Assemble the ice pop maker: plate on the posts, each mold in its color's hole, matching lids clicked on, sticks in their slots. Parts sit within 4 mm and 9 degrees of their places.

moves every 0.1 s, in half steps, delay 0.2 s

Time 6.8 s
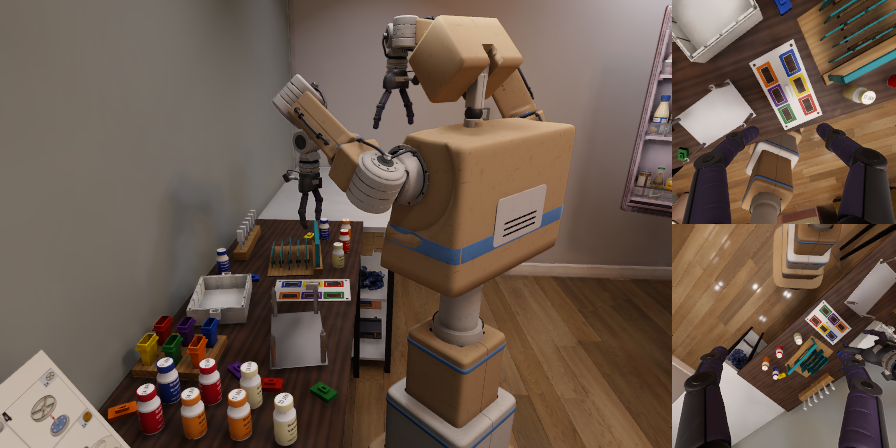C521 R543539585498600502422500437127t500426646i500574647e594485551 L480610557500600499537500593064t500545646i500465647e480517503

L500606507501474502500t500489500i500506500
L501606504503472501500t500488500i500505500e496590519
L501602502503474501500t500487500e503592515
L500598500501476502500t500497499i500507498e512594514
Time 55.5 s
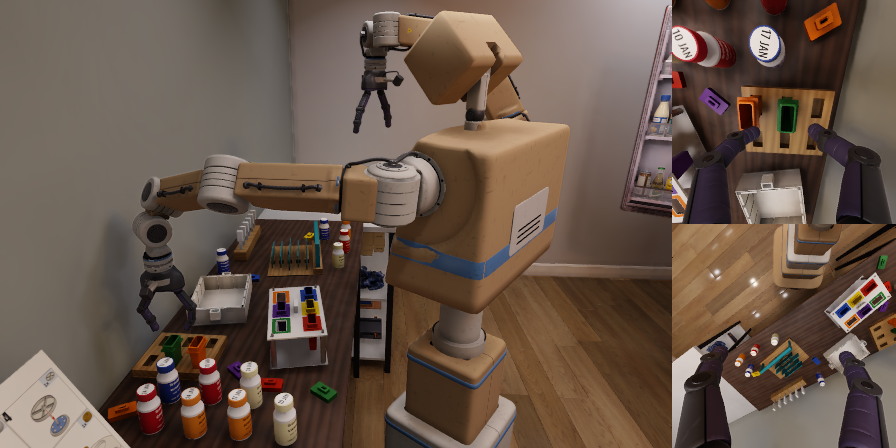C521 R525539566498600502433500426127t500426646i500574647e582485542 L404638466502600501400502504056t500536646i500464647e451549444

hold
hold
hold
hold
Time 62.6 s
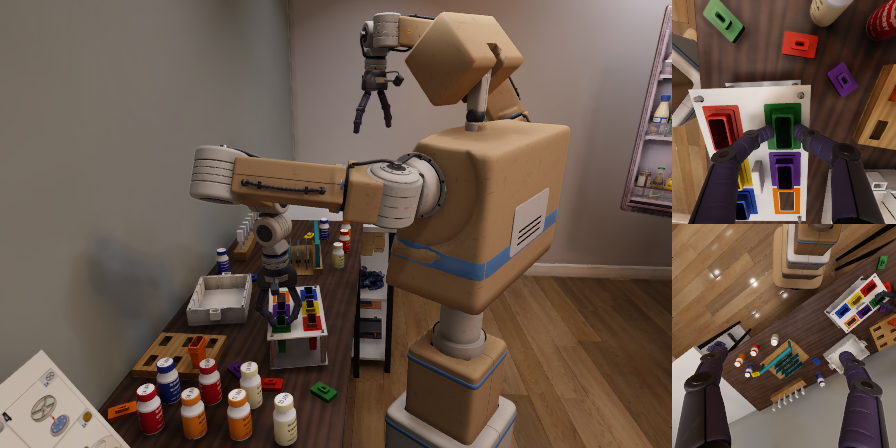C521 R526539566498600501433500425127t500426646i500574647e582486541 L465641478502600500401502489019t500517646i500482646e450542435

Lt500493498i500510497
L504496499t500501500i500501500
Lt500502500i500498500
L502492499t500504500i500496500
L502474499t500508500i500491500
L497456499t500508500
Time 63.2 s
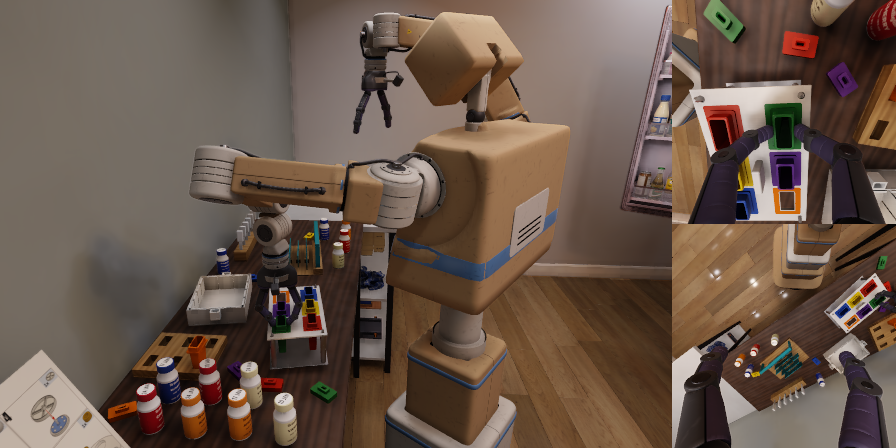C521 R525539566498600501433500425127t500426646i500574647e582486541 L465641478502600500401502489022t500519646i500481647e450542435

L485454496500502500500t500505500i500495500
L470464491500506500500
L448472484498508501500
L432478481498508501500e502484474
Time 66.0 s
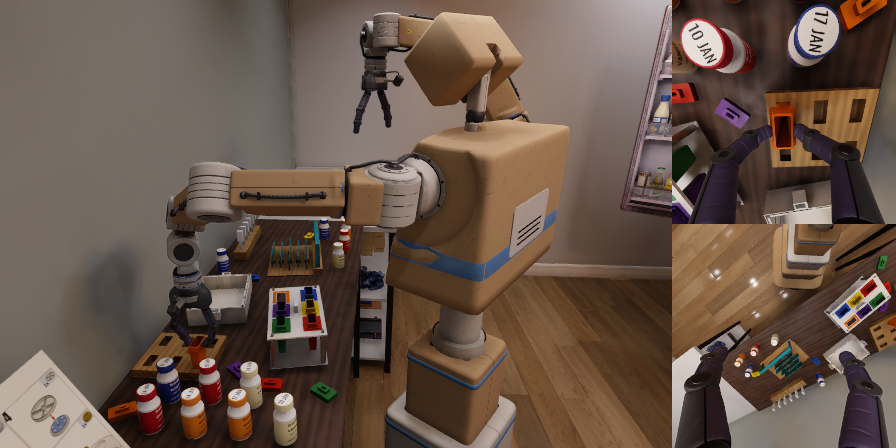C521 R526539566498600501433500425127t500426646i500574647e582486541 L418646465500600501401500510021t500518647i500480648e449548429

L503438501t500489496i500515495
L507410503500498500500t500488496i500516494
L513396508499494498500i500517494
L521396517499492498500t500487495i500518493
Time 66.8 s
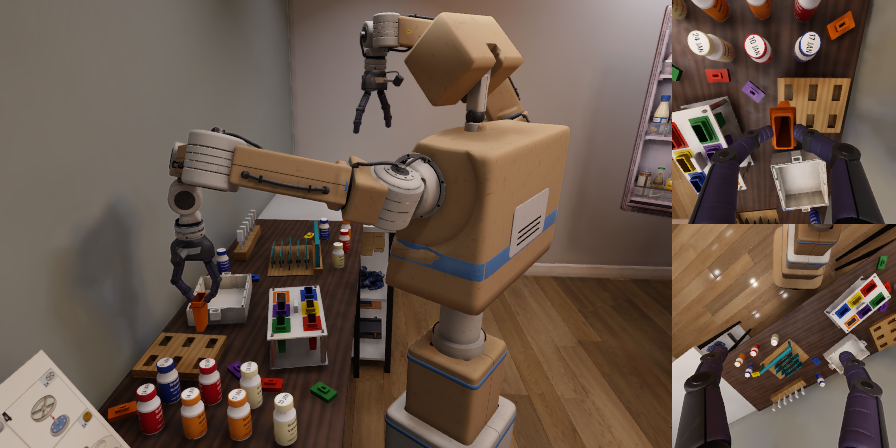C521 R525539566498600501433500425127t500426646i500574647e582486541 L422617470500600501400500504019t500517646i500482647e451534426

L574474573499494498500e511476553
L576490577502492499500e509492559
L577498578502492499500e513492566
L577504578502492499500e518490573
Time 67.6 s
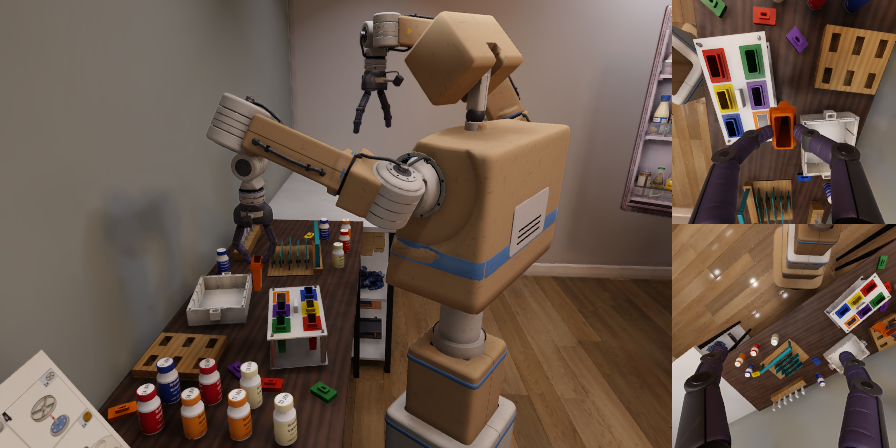C521 R526539566498600502433500425127t500426646i500574647e582485541 L451611501499600500400499494019t500517646i500482647e457522448

L541538540502494499500
L525542522
L513540508500498500500
L507524503
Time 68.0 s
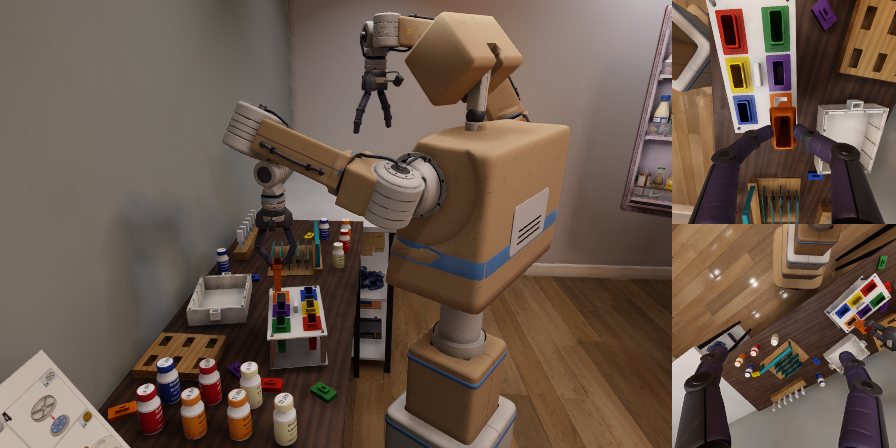C521 R526539566498600501433500425127t500426646i500574647e582486541 L461619511500600500401500490019t500517646i500482647e460527460

hold
hold
hold
hold
hold
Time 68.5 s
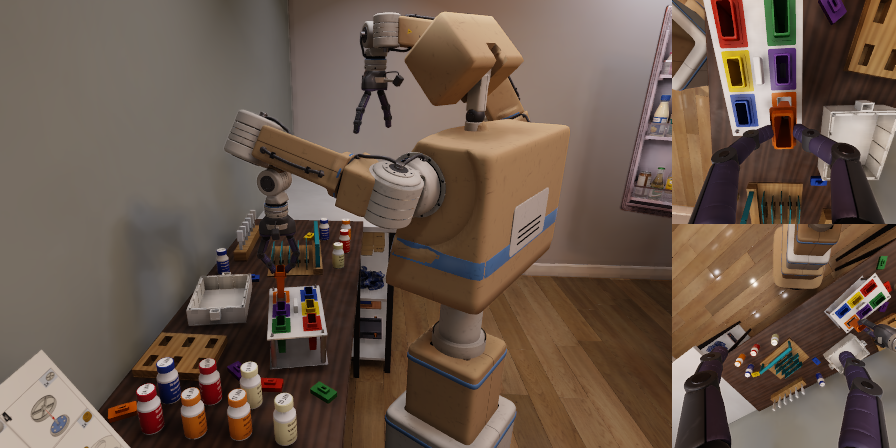C521 R526539566498600501433500425127t500426646i500574647e582485541 L461623512500600500401500489019t500517646i500482647e461531463

L501498497
hold
hold
L503496498
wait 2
L503502501501498497500
L502510499502498496500
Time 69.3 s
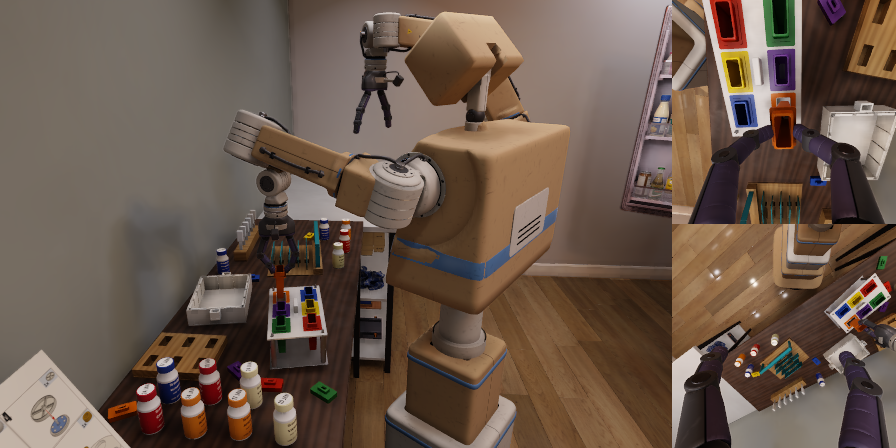C521 R526539566498600501433500425127t500426646i500574647e582486541 L461623512500600500401500489019t500517646i500482647e460531462

L502524499
L502536499
L503548501
L504552499500500500500
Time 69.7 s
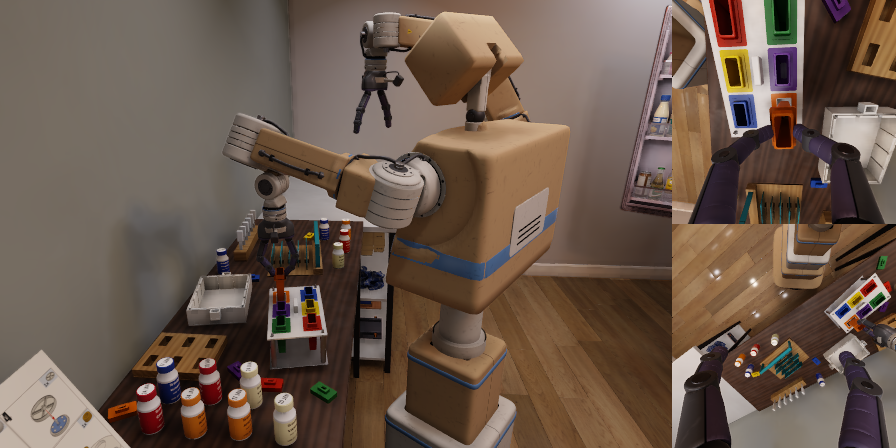C521 R526539566498600501433500425127t500426646i500574647e582486541 L461626512502600501401502488019t500517646i500482647e460533462

L504546499
L503536498
L502524499
L502514499
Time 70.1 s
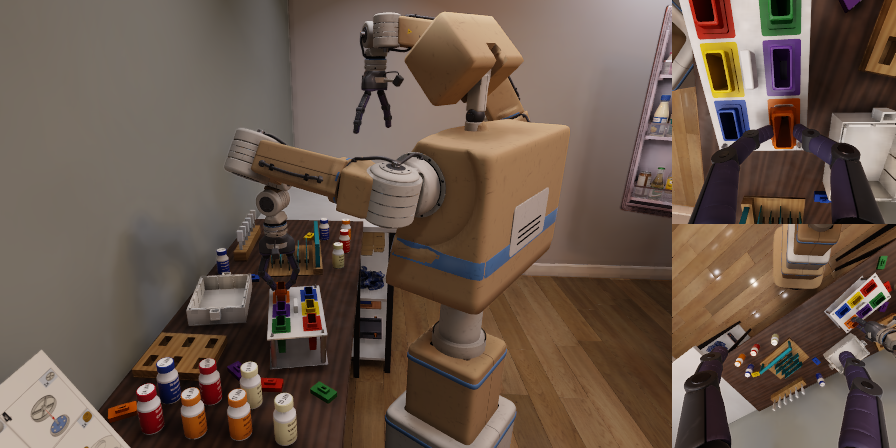C521 R526539566498600501433500425127t500426646i500574647e582486541 L461637512502600500401502488019t500517646i500482647e459540464

L502506499
hold
hold
L503496498t500493497i500511496
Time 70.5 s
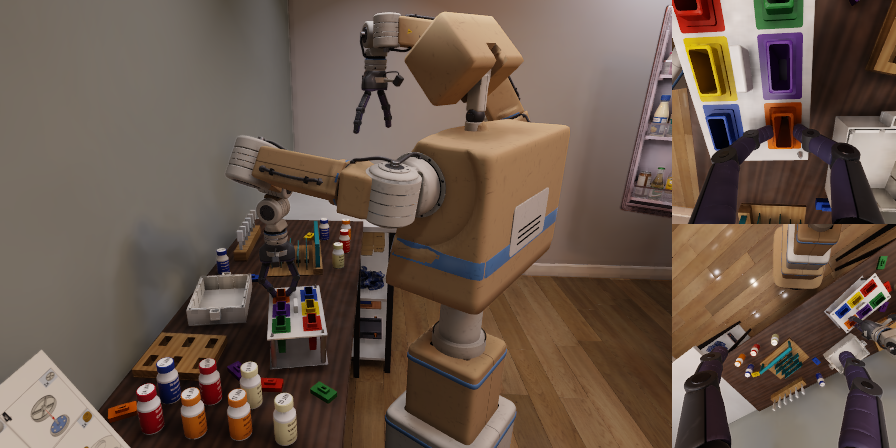C521 R526539566498600501433500425127t500426646i500574647e582485541 L461641512502600501401502488019t500517646i500482647e459543465

Lt500499500i500501500
Lt500502500i500498500
L502492499t500504500i500496500
L501472497500502500500t500508499i500494499
L498452494499506498500
L488450482497510499500t500503500i500497500
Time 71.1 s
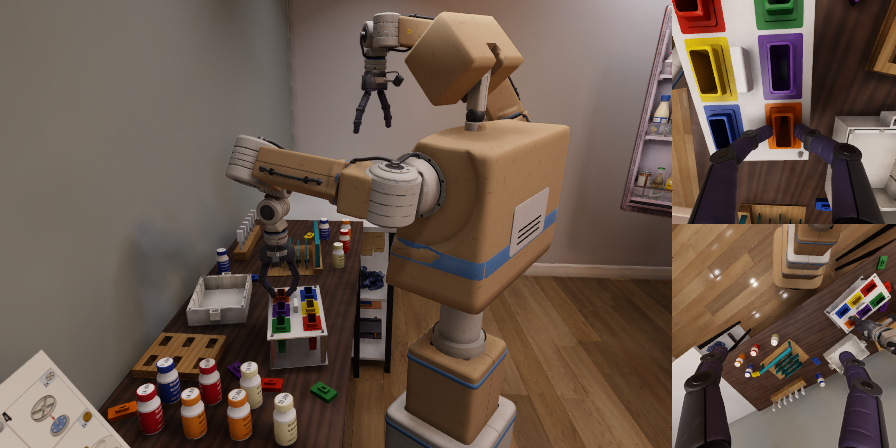C521 R526539566498600501433500425127t500426646i500574647e582486541 L461641512502600501401502488024t500520647i500479647e459543465

L474460469496514501500
L458470451496520501500e492474474
L446478438493526500500i500501500e490476468
L435482428493528500500e484488455
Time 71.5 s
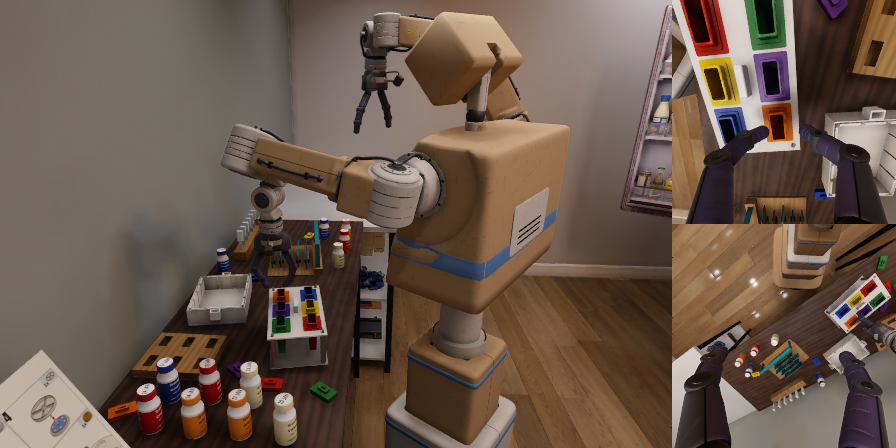C521 R526539566498600501433500425127t500426646i500574647e582485541 L458632508502600499400502495034t500525646i500475647e458537461

L429488420494530502500e483498453
L428492418492530503500e486496454
L428492418492532503500e488502460
L429492420492532503500e489506462
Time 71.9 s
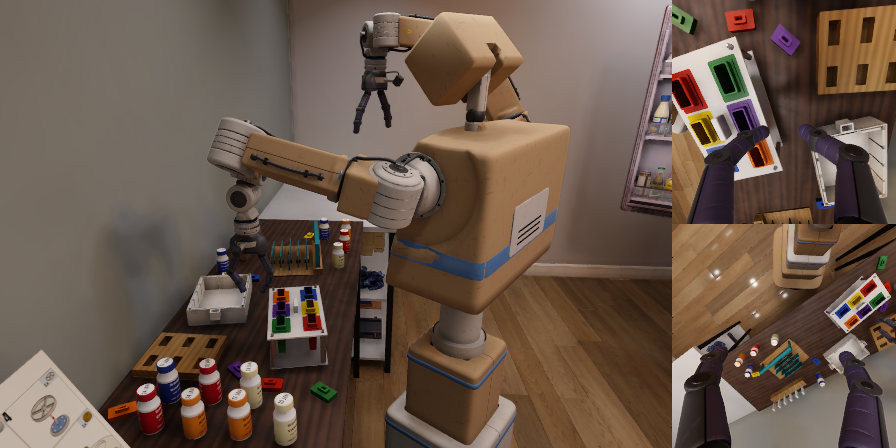C521 R525539566498600501433500425127t500426646i500574647e582486541 L444629494502600494401502515033t500525646i500475647e455533451

L428494418492532506500
L427494417492532506500
L427494417492532506500e493512464
L428494418494532506500
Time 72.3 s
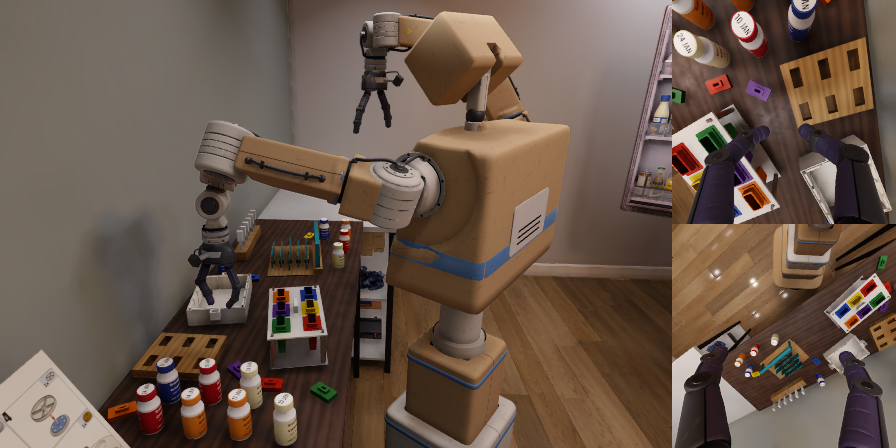C521 R525539566498600502433500425127t500426646i500574647e582485541 L428628476498599489407502537033t500525646i500475647e452533441

L428494418494532506500
L428494418493532507500e496516469
L429498420493532507500e494530470
L429512420494532506500e494540473
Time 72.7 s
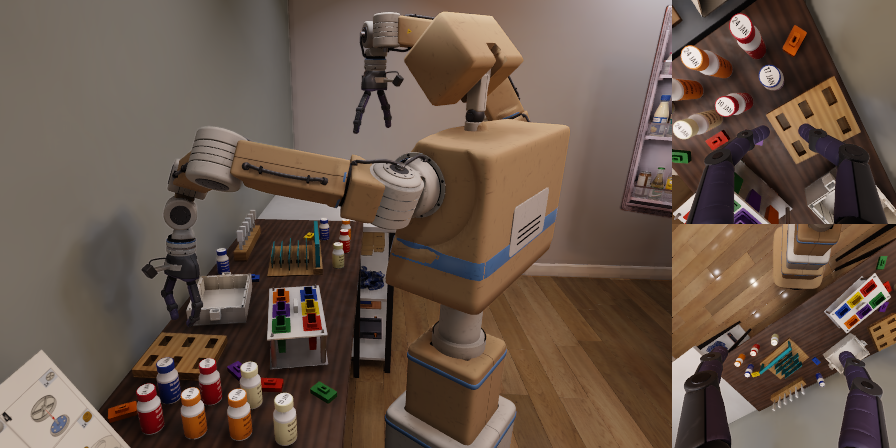C521 R525539566498600501433500425127t500426646i500574647e582485541 L411627458492599486418501557033t500525646i500475647e451535432

L434528424496532508500e494546477
L443554433496532508500e493558486
L455574448496532508500e497568495
L470590462497532509500e499568496
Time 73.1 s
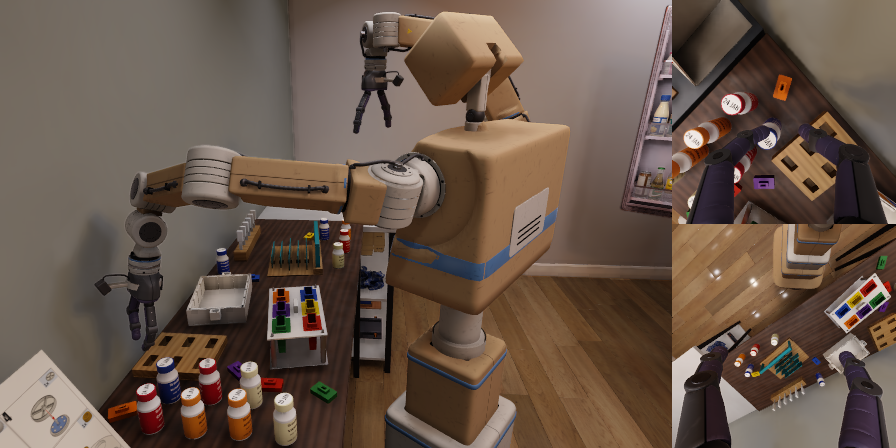C521 R525539566498600502433500425127t500426646i500574647e582485541 L396631441485598485433501575033t500525646i500476647e450542425

L485594478497530509500e502566499
L496580491498524508500e503552505
L502560499499518506500e504544509
L503530505
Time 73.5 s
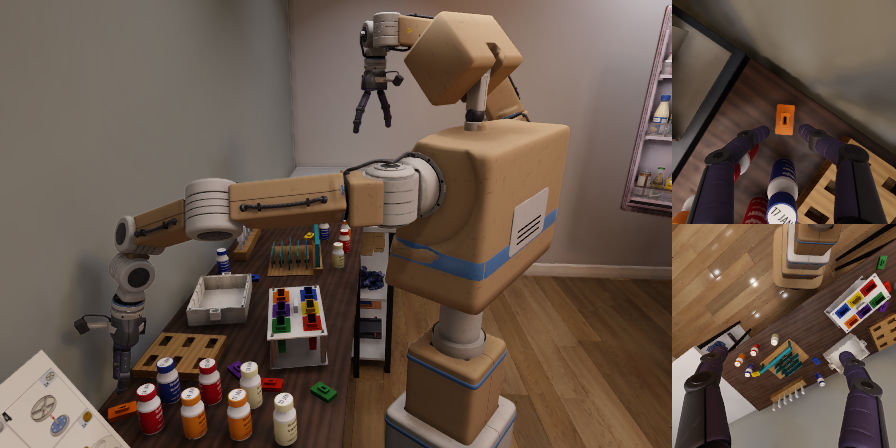C521 R525539566498600502433500426127t500426646i500574647e582485542 L388649432477596486451501587033t500525646i500476647e450555424

L505510504
hold
hold
hold
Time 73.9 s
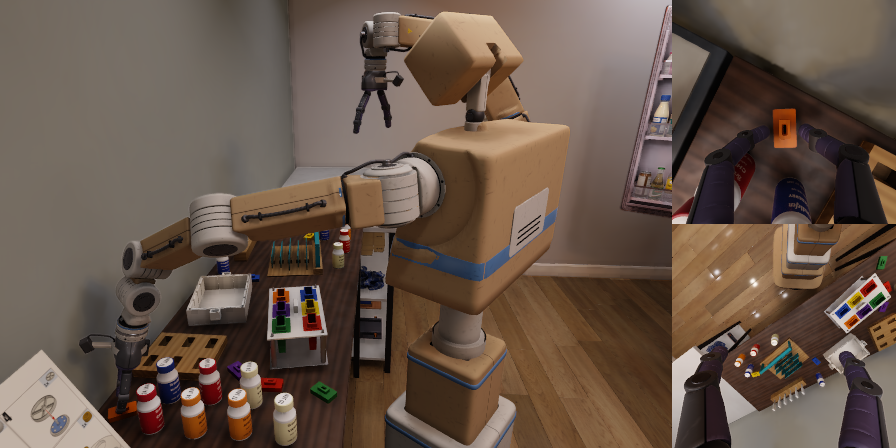C521 R525539566498600501433500425127t500426646i500574647e582485542 L387658432474596488458501591033t500525646i500476647e450561425

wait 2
L507494500
hold
L506494501
hold
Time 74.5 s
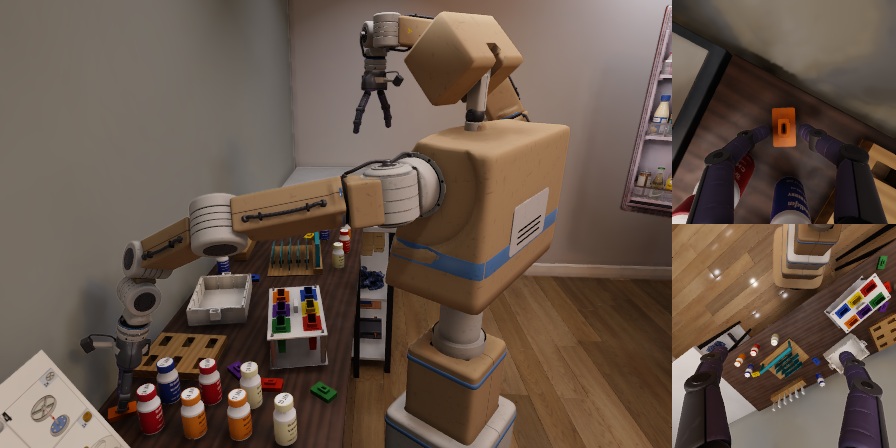C521 R525539566498600501433500425127t500426646i500574647e582485542 L388658432474596488459500591033t500525646i500476647e450561424

hold
L503502498t500498499i500503499
L503506498501502502500t500493498i500509497
L503508498t500498499i500503499
L504510499t500495499i500508498
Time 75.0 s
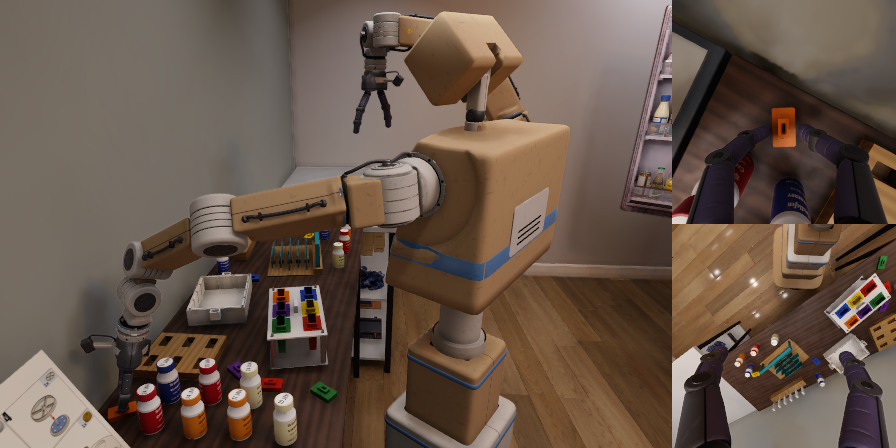C521 R525539566498600501433500425127t500426646i500574647e582485542 L388658432474596488459500591030t500524646i500477646e450561425

L504510499t500500501i500500501
L504506499t500495499i500507498
L504502499t500500501i500500501
Lt500495499i500507499
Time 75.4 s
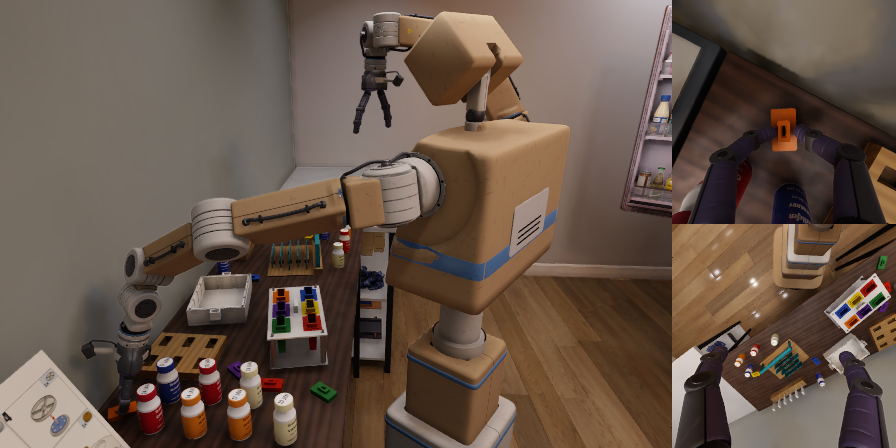C521 R525539566498600502433500425127t500426646i500574647e582485542 L387661432473596489459500591020t500520645i500483645e451563425

Lt500502501i500494503
Lt500503501i500493503
Lt500502501i500499503
hold
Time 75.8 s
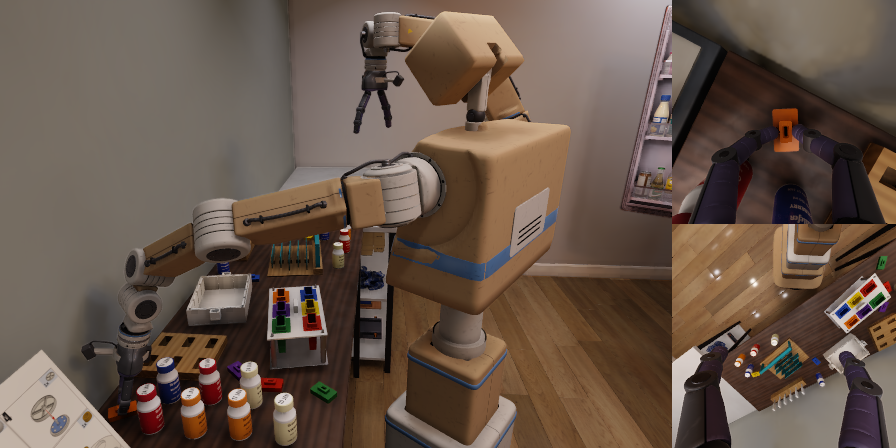C521 R526539566498600501433500425127t500426646i500574647e582485542 L387661432473596488459500591016t500518645i500485644e451563426

Li500501502
Li500503501
Lt500501500i500503501
Li500503501
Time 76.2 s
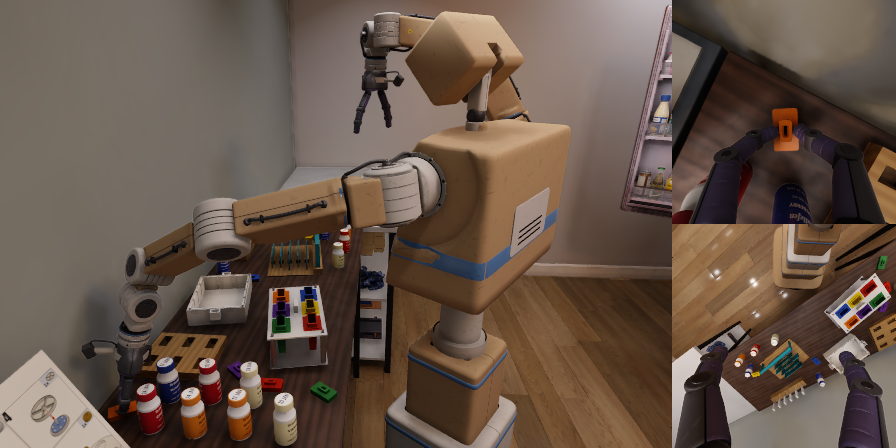C521 R526539566498600501433500425127t500426646i500574647e582485541 L388661432473596488459500591017t500519646i500486646e451563426

Li500503501
Li500503501
Li500504501
L502502503501500502500i500499500
Lt500495499i500506498
Lt500491497i500512495
L504502502t500489496i500516494
Li500513495
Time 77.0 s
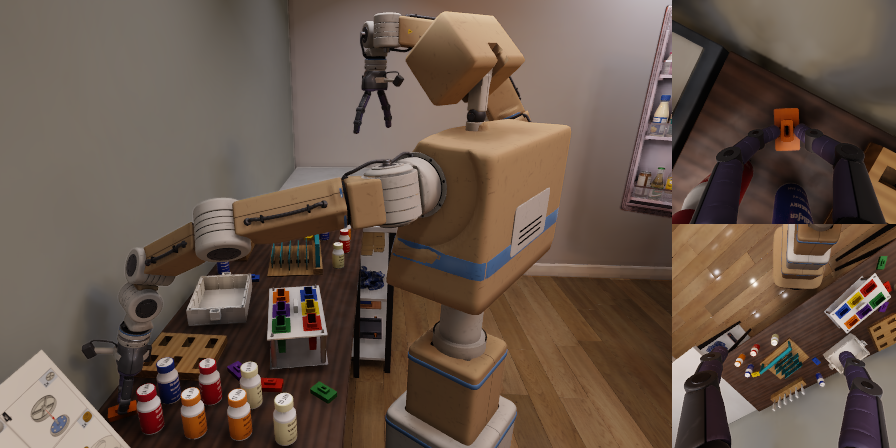C521 R526539566498600501433500425127t500426646i500574647e582486541 L388661432473596488459500591015t500519646i500488646e451563426

Lt500490496
hold
L506494498
L506468498
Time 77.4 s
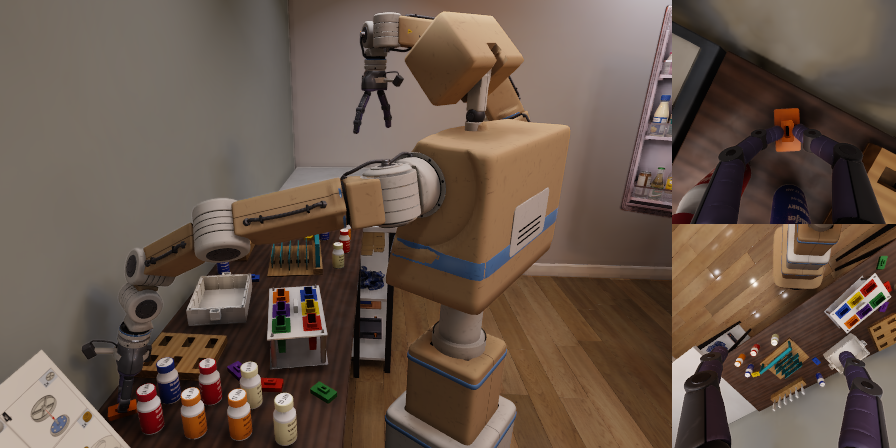C521 R526539566498600501433500425127t500426646i500574647e582485542 L387661432473596488459499591010t500518646i500492644e451563426

L506434501500496500500
L508406504500486500500t500495498i500505498
L514392510500476500500t500496499i500504499
L525392522499470498500
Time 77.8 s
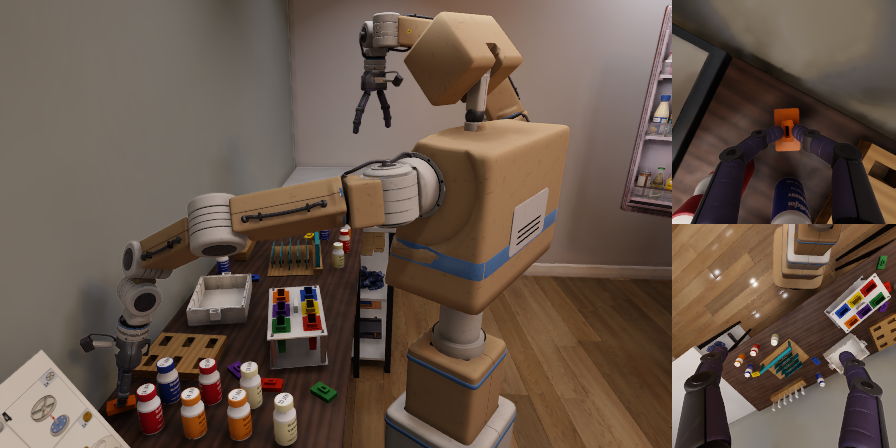C521 R525539566498600501433500425127t500426646i500574647e582485542 L387655432473596488458499591009t500517645i500492645e450558422

L535398534499468498500
L552410552499466498500i500506498
L566430566499466498500
L576456577499466498500e501466555
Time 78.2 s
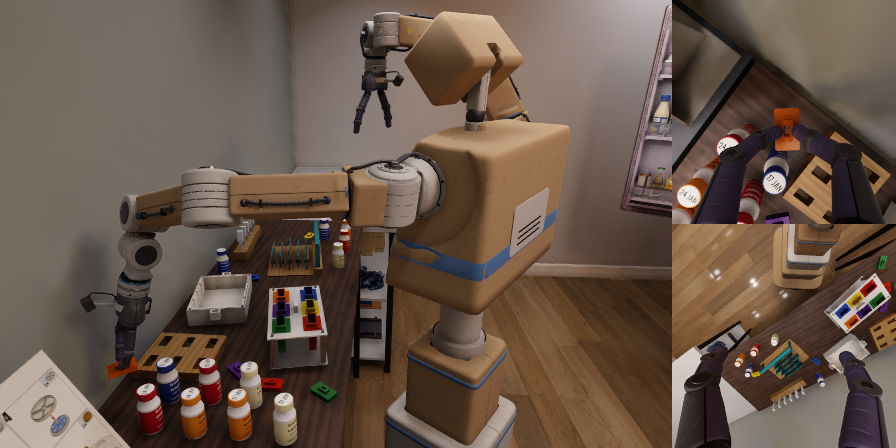C521 R526539566498600501433500425127t500426646i500574647e582485542 L391634437476596484442499581010t500517645i500491646e450546420

L580478583499468498500t500495499e502468571
L580492583499468498500e506470580
L581498585499468498500e512472589
L583498584499466498500i500507497e516480588
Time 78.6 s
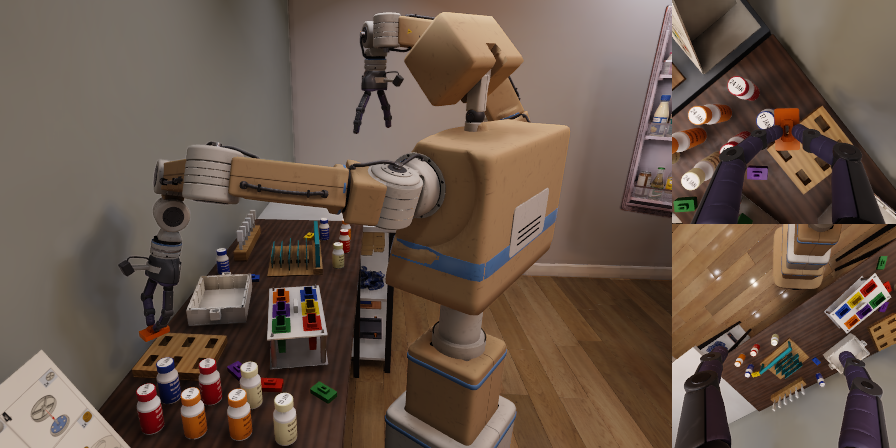C521 R526539566498600501433500425127t500426646i500574647e582485541 L405624452480596478424499565009t500517646i500491646e450539428

L583498584499466498500e522486589
L582500582500468500500e526490589
L579500582502470499500e531492585
L581500585502468499500e536498586
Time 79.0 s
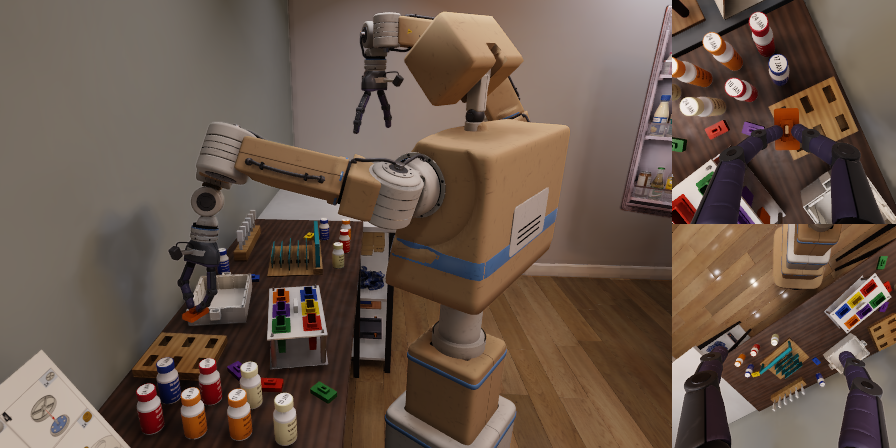C521 R525539566498600501433500425127t500426646i500574647e582485541 L422624470486595473411500545009t500517646i500491646e453534446

L580500583502466499500e542502587
L579500582500468500500
L578502580500470500500e551516584
L577506578502470499500e554520577
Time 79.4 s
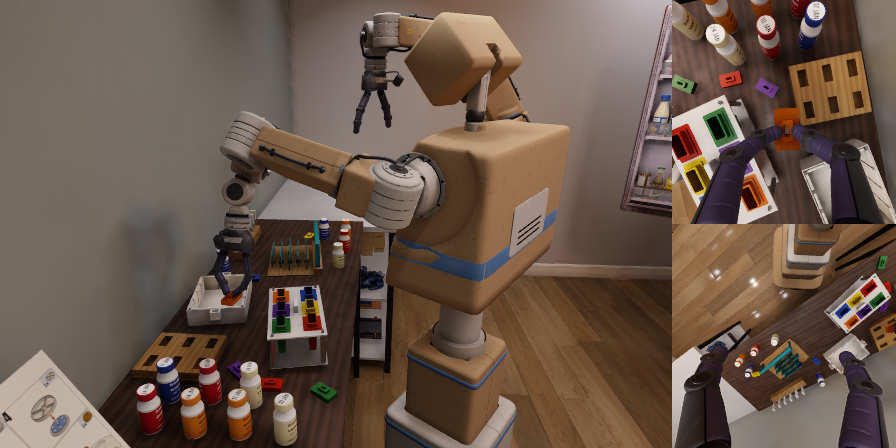C521 R525539566498600502433500425127t500426646i500574647e582486541 L438625488492596471403499523009t500517646i500491646e460532463

L575510575502470499500t500495498e560524575
L564516563502474499500e554532562
L550522549500480500500e546538551
L531530528500484500500e533540535
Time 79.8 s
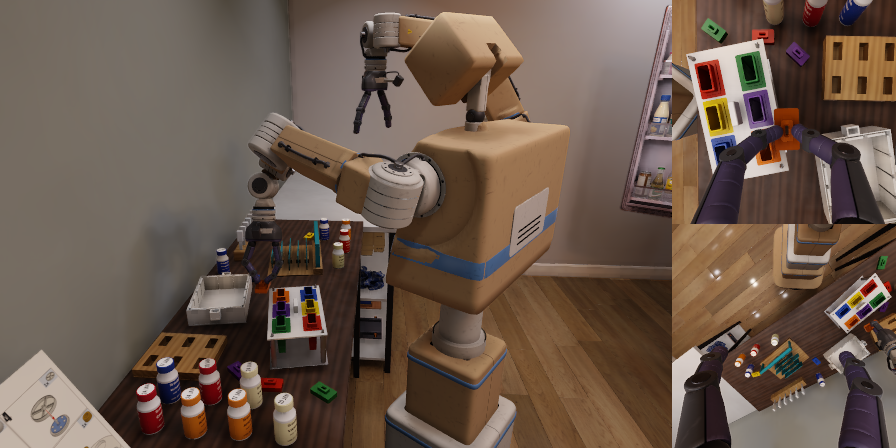C521 R526539566498600501433500425127t500426646i500574647e582485541 L454627505499595470400499501009t500517646i500491646e471535479

L517534515502490499500
L507522503502494499500
L503506498
hold
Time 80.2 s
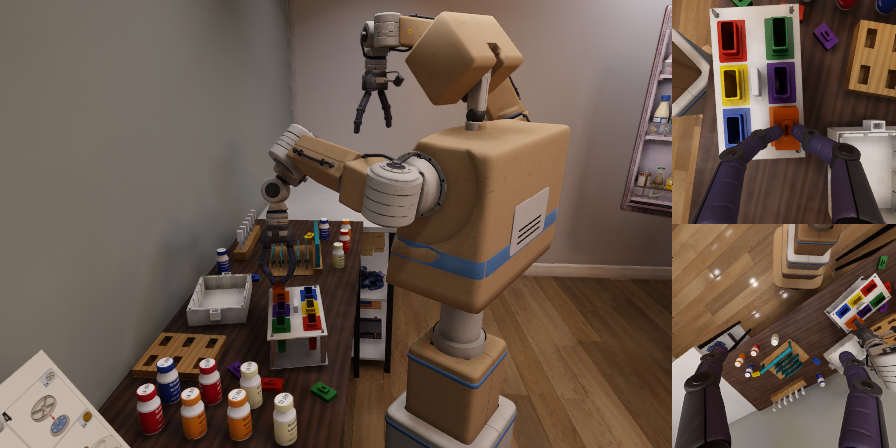C521 R526539566498600501433500425127t500426646i500574647e582485541 L461633513503595470401500489009t500517646i500491646e478543487

hold
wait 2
L501498494
L502498492
hold
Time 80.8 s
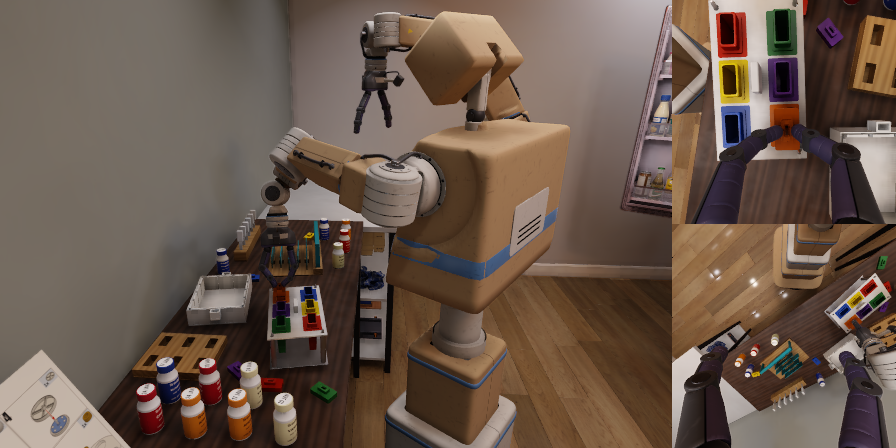C521 R526539566498600501433500425127t500426646i500574647e582485541 L461634513504595470401500488009t500517646i500491646e479544487

hold
hold
L505498497503500501500
L508498497504500499500
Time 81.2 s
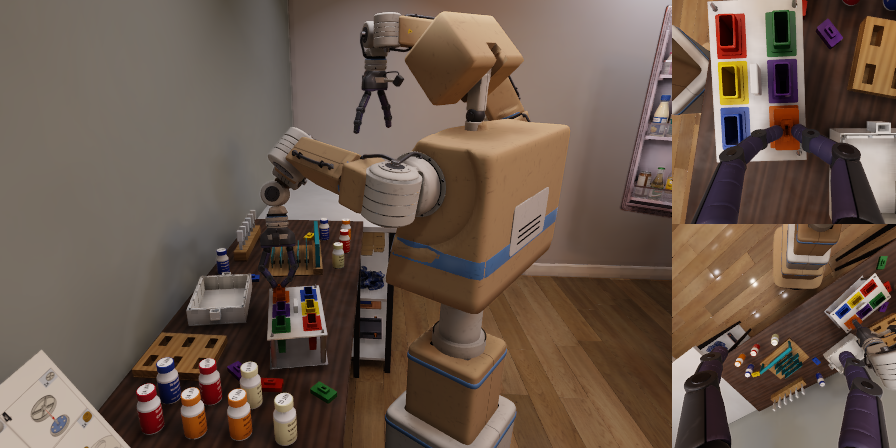C521 R526539566498600501433500425127t500426646i500574647e582485541 L461634512504595471401500488009t500517646i500491646e478543486

L506500498504500499500
L503502498
L503508498
L503510498
